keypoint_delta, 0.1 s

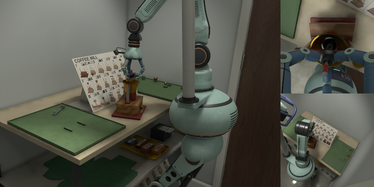R -26 364 1364, -3 99 -11, 65 10 75, 31, tips 0 -23 133, 20 11 132, -20 11 132. Base. Camera 563, 2 32 95, 100 -6 0

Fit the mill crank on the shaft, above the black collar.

R500482500497500497503501503t500500500i500500500m500500500 B500500500
